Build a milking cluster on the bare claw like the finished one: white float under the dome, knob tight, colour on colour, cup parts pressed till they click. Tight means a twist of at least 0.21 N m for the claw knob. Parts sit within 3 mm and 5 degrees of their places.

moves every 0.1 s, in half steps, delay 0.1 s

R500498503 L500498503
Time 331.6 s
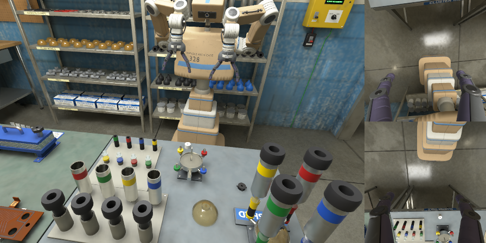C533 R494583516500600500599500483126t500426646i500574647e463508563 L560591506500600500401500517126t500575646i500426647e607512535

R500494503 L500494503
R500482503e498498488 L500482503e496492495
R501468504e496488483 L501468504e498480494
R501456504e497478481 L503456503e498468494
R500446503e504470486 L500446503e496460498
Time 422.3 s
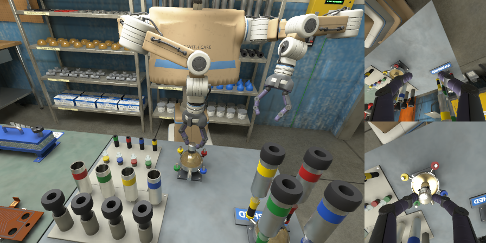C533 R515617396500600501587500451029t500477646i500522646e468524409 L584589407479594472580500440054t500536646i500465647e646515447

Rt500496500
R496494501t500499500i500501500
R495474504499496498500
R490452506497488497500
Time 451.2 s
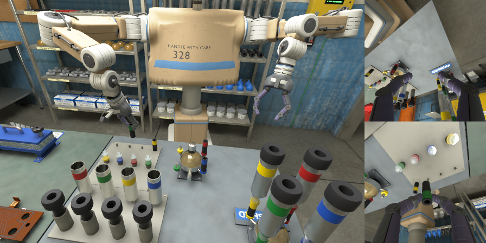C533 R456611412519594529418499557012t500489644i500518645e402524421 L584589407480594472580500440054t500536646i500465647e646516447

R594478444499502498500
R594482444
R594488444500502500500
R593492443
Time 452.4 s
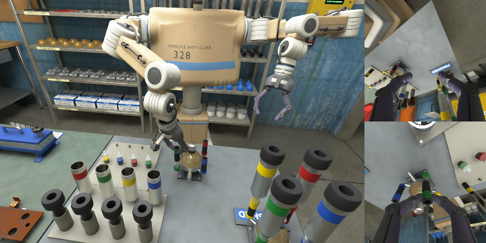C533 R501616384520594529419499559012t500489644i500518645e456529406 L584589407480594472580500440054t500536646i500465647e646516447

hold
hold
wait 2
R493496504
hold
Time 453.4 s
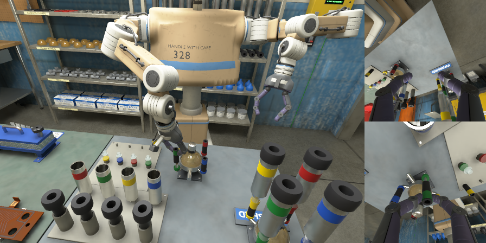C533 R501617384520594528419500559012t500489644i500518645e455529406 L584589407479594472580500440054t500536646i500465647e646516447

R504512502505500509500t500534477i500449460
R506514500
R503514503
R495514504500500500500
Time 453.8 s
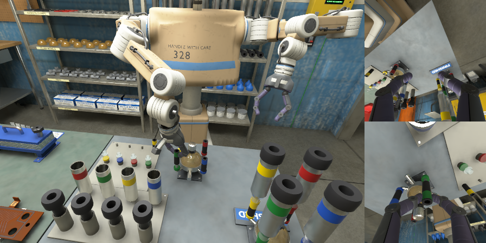C533 R502619384516594530419495559012t500489644i500517645e463531407 L584589407479594472580500440054t500536646i500465647e646516447

R495516504
R497514503
R500514506
R497514505
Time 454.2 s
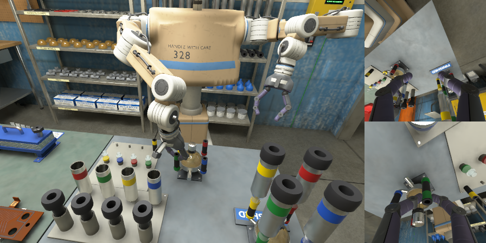C533 R502623383516594530419495559012t500489644i500517645e464534408 L584589407480594472580500440054t500536646i500465647e646516447

R497516505
R495518504
R495522504
R495522504t500534476i500449462
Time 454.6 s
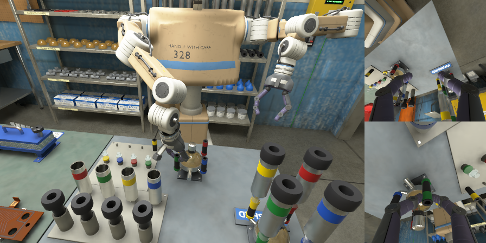C533 R502624384517594530419495559012t500490644i500518645e465535408 L584589408479594472580500440054t500536646i500465647e646516447

R495526504
hold
hold
hold
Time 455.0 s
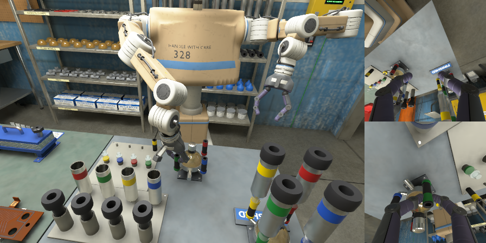C533 R502626383517594531419495559012t500491643i500519645e467536409 L584589407479594472580500440054t500536646i500465647e646516447

R494508505
R494500505
R494496505
R494494505
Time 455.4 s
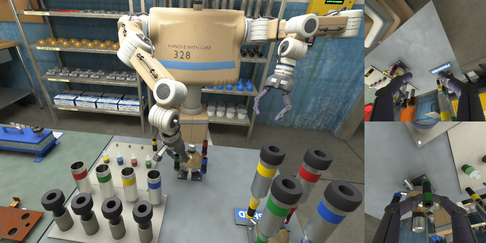C533 R502625383516594531419495559012t500490643i500519645e466536409 L584589407479594472580500440054t500536646i500465647e646516447

R494494505
hold
hold
R495496504t500519490i500469485
R495498504t500500499i500499500
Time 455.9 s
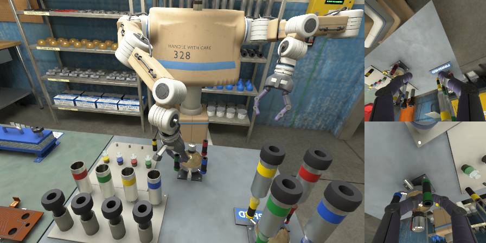C533 R502625383516594530419495559012t500490643i500518645e465535408 L584589407479594472580500440054t500536646i500465647e646515447

Rt500498500i500502500
R495492504t500497500i500504500
R495470504t500488501i500509500
R494448508t500484501i500510500
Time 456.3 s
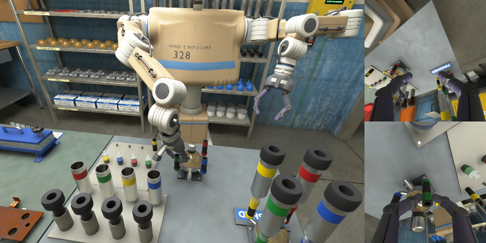C533 R502625383516594530419495559018t500486644i500521646e465535408 L584589407479594472580500440054t500536646i500465647e646516447

R487440522500506500500t500487501i500505500
R475444539500512500500t500495501
R457458560502520499500t500499501
R444472579500526497500
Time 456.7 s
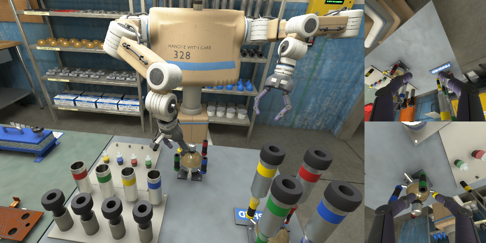C533 R500614387517594529422495562041t500472645i500529646e454528406 L584589407479594472580500440054t500536646i500465647e646516447

R439490589499530498500
R437502595499534498500
R437514595500536497500
R437524595500536497500e395532547
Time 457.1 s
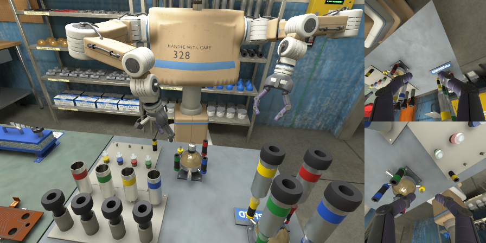C533 R488611403524594523436498577040t500472646i500529646e424530409 L584589407479594472580500440054t500536646i500465647e646516447

R440536590500532497500e414532549
R445548586499530498500e422538553
R461562562499524498500e450546543
R477568538500516500500
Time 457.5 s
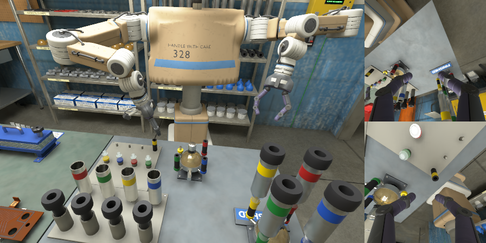C533 R476619420530594515457500590040t500472646i500528646e405538419 L584589407479594472580500440054t500536646i500465647e646515447

R489562517502508499500
R495544507
R498524501
hold
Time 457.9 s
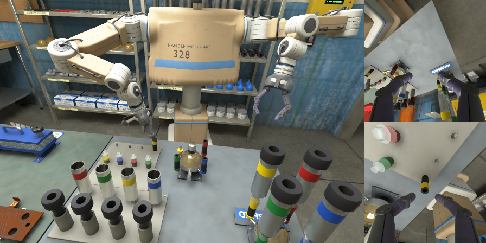C533 R473631425532594513464500593040t500472646i500528646e401546424 L584589407480594472580500440054t500536646i500465647e646515447

hold
hold
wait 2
R503498500
hold
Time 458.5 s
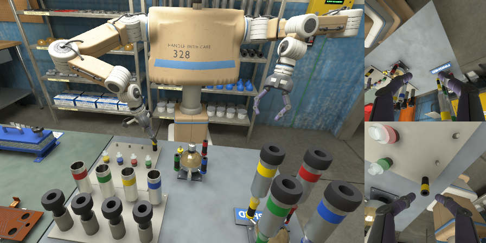C533 R473632425532594513464500593040t500472646i500528646e401546424 L584589407480594472580500440054t500536646i500465647e646515447

hold
hold
R500508503t500505500i500496500
R500518503
R501522502t500505500i500496500
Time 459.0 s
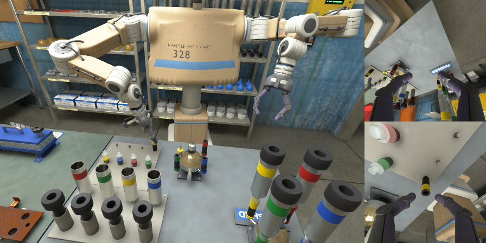C533 R473633425532594513464500593039t500473646i500528646e402547424 L584589407480594472580500440054t500536646i500465647e646515447

R500522503t500505500i500496500
R500516503t500505500i500496500
R498510501t500505500i500496500
Rt500505500i500496500
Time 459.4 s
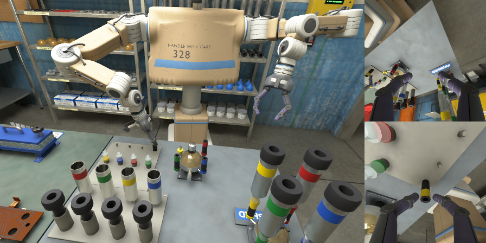C533 R473638425532594513464500593026t500480646i500523646e402550424 L584589407480594472580500440054t500536646i500465647e646515447

Rt500505500i500496500
Rt500505500i500496500
Rt500505500i500496500
Rt500507497i500489496
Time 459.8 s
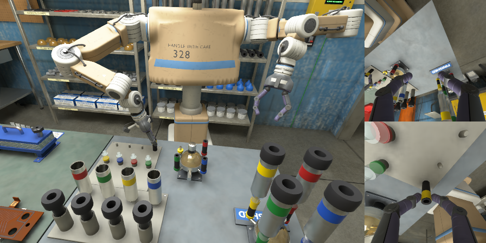C533 R473638425532594513464500593017t500485646i500519646e402550425 L584589407480594472580500440054t500536646i500465647e646515447

Rt500522488i500468483
Rt500533477i500452465
R500494503t500536475i500450461
R500478503i500449461
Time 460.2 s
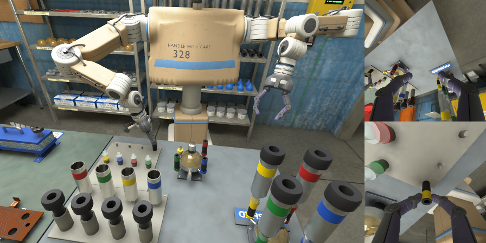C533 R473638425532594513464500593013t500488645i500517645e402550425 L584589407480594472580500440054t500536646i500465647e646515447

R501456502
R512432495500504500500
R525418489500508500500
R543418479500512500500
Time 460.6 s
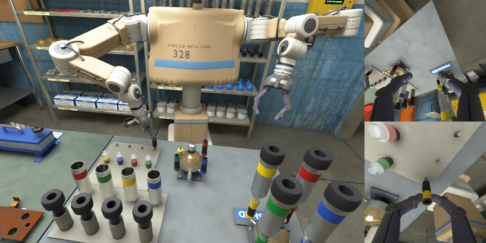C533 R474630424532594512465500594012t500489644i500517645e402546424 L583589407480594472580500440054t500536646i500465647e646515447

R559424474500514500500e552456456
R572436468501516502500e568456450
R578444463501516502500
R583458459500516500500
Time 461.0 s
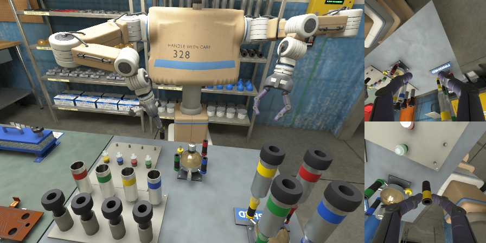C533 R485615419533594509474500596012t500489644i500517645e411537416 L584589407480594472580500440054t500536646i500465647e646515447

R581474460499514498500
R562500471499510498500
R540520482499506498500
R518532493
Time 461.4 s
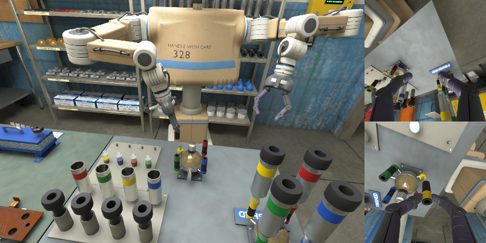C533 R501610411533594506483500599012t500489644i500517645e426534409 L584589407480594472580500440054t500536646i500465647e646515447

R503530500499502498500
R497518503
hold
hold
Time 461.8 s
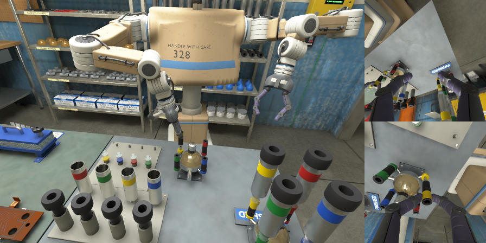C533 R504616410534594505485500599012t500489644i500517645e428538409 L584589407480594472580500440054t500536646i500465647e646515447

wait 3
R497498503
hold
R497498503
hold
hold
R500504500504500502500
R500512497508500501500
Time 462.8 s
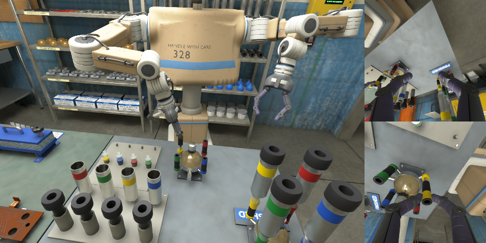C533 R503617410534594505485500599012t500489644i500517645e428538409 L584589407479594472580500440054t500536646i500465647e646515447

R500516497507500502500
R499516498
R498514501500500500500
R497514503
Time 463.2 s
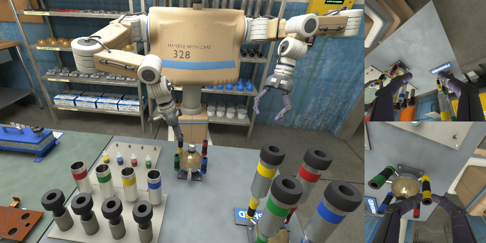C533 R504620409533594509485496599012t500489644i500517645e429540409 L584589407479594472580500440054t500536646i500465647e646515447

R497514503
R498516501
R500516503
R498514504
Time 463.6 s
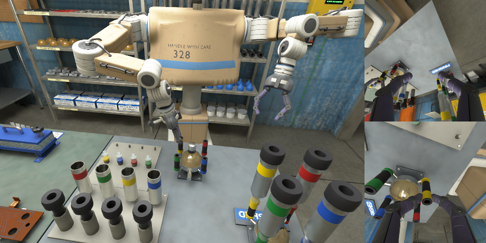C533 R504623409533594509485496599012t500489644i500517645e429542409 L584589407479594472580500440054t500536646i500465647e646515447

R497518503t500533477i500449460
R495522504
R497524505t500534476i500449462
R497526505
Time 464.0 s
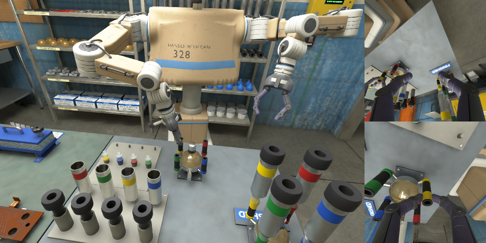C533 R504624409534594509485496599012t500490644i500518645e429543409 L584589408479594472580500440054t500536646i500465647e646515447

hold
R497524505
hold
Rt500532479
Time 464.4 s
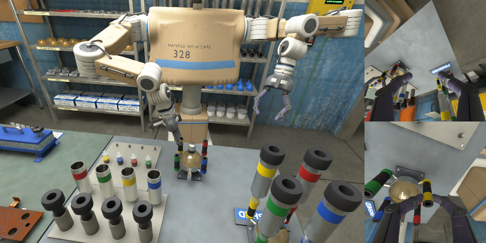C533 R504625408534594509485496599012t500491642i500519645e429544409 L584589407479594472580500440054t500536646i500465647e646515447

R495520507
R495510507
R495500507
R495496507
R497494505
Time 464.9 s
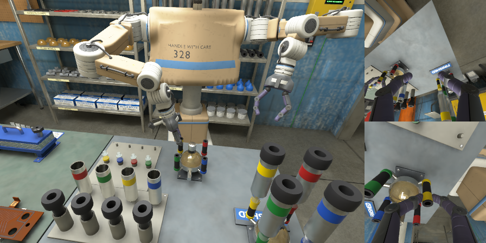C533 R504625409533594509485496599012t500490643i500518645e429544409 L584589407479594472580500440054t500536646i500465647e646516447

R497494505t500534477
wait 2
R495498504t500519490i500470485
Rt500500499i500499500
Rt500498500i500502500
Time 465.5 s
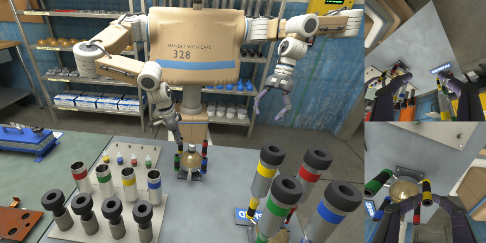C533 R504624409533594509485496599013t500489644i500518646e429543409 L584589407479594472580500440054t500536646i500465647e646515447

R497492503t500497500i500504500
R497470503t500488501i500510500
R496448501t500483501i500512500
R479434500500502500500t500486501i500507500
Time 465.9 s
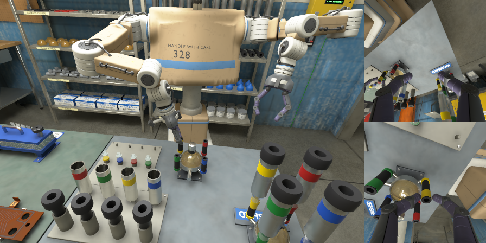C533 R503621409533594509485496599029t500480645i500525646e429542409 L584589407479594472580500440054t500536646i500465647e646515447

R453436497500506500500t500494501i500502501
R421450493500508500500e423460523
R399468491499510498500
R386484489497512500500
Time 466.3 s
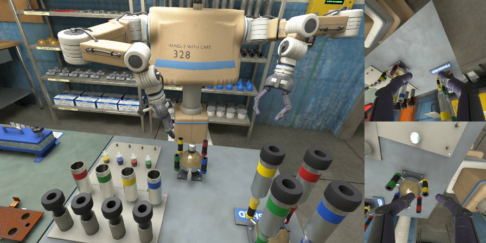C533 R492610408533594507489497599043t500470646i500529647e420534411 L584589407479594472580500440054t500536646i500465647e646515447

R386494489498512501500
R386504489498512501500
R389512489498514501500
R389520489498514501500
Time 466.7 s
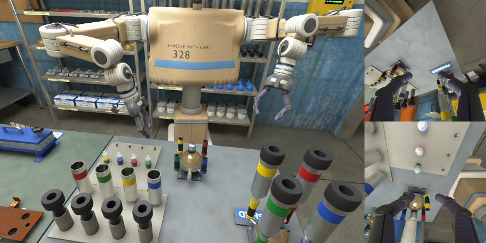C533 R469610405534594502498498600042t500470646i500529647e400532423 L584589407479594472580500440054t500536646i500465647e646515447

R390528491498514501500
R396540491497512500500
R406550491497510500500
R431564493498508501500
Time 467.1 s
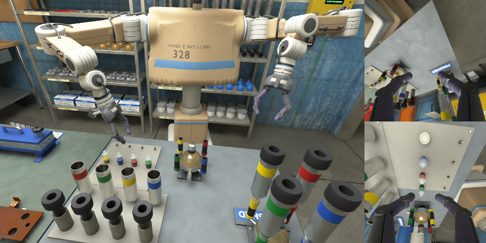C533 R447617402534594498507499600042t500470646i500529647e386534437 L583589407480594472580500440054t500536646i500465647e646515447

R459570498498506501500
R483560499e505518496
R496542501i500501500
R501520502
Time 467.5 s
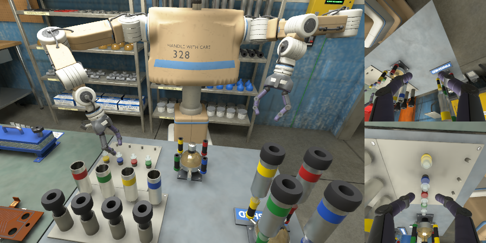C533 R439630401534594497510500599042t500470646i500529647e384538442 L583589407480594472580500440054t500536646i500465647e646516447

hold
R503498503
hold
hold
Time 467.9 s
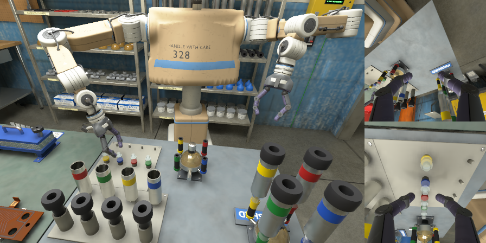C533 R439632401534594496511500599043t500470646i500530647e385539441 L583589407480594472580500440054t500536646i500465647e646516447

hold
hold
R504496502
hold
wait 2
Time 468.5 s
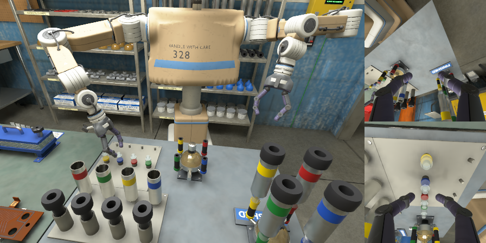C533 R440632401534594496511500599043t500470646i500530647e385539441 L583589407480594472580500440054t500536646i500465647e646516447

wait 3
R500518500t500505500i500494500
R500536500
R500544503t500505500
R500538503t500505500i500494500
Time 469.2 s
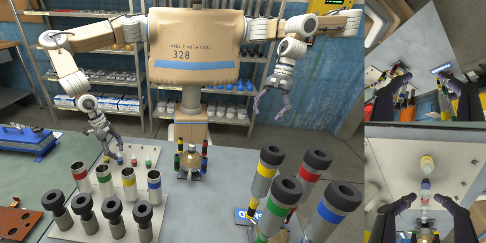C533 R440637401534594497511500599034t500474646i500525647e386541440 L583589407480594472580500440054t500536646i500465647e646516447

R500530503t500505500i500494500
R500518503t500505500i500494500
Rt500505500i500494500
R501500502t500505500i500494500
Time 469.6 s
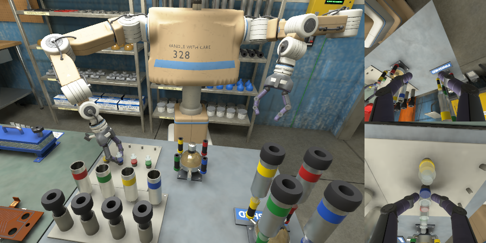C533 R439643401534594496511500599022t500480646i500519647e387544439 L583589407480594472580500440054t500536646i500465647e646516447

Rt500507498i500489496
Rt500522489i500467482
Rt500535479i500451464
R501494502t500538475i500449458
R501474502i500448458
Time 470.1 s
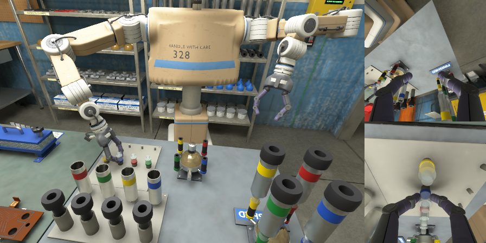C533 R439643401534594496511500599017t500484645i500517646e387545439 L583589407480594472580500440054t500536646i500465647e646516447

R504448502
R523424496
R545408491t500536477
R569412486
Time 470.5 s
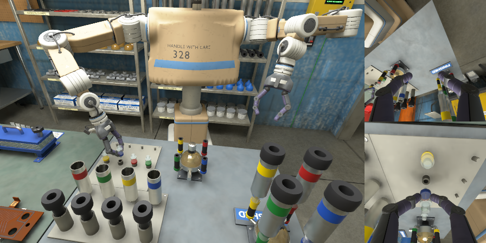C533 R442632401534594496511501599016t500484645i500517646e386541440 L583589407480594472580500440054t500536646i500465647e646516447

R585420483e537472445
R594432481
R600440479
R603450479
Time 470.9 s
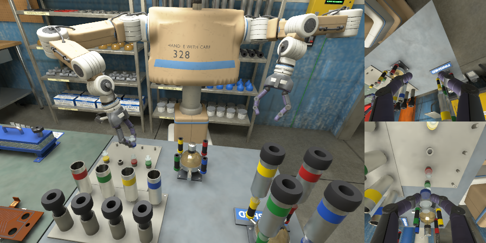C533 R459617397534594496511500599016t500484645i500517646e392535431 L583589407480594472580500440054t500536646i500465647e646515447

R603454479
R607456478
R608462479
R608468479
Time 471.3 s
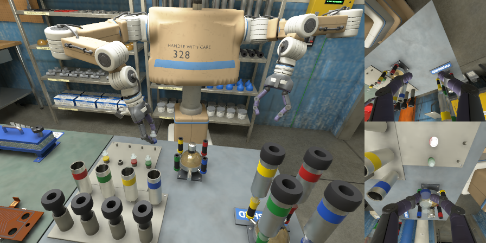C533 R481608392534594496511500599016t500484645i500517646e407532417 L584589407480594472580500440054t500536646i500465647e646515447

R608470479e602480456
R611474477e607478465
R610480475
R611490477
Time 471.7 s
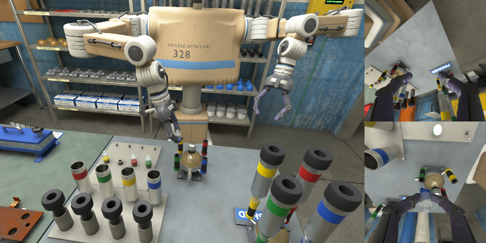C533 R503603387534594497511500599016t500484645i500517646e427529408 L584589407480594472580500440054t500536646i500465647e646515447

R605500479
R588518483
R561536488
R529542494
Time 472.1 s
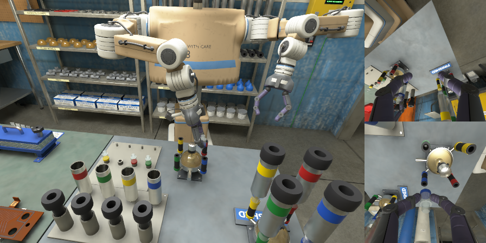C533 R524605383533594497510499599016t500484645i500517646e450528406 L584589407479594472580500440054t500536646i500465647e646515447

R509538498
R497520500
hold
R497498503
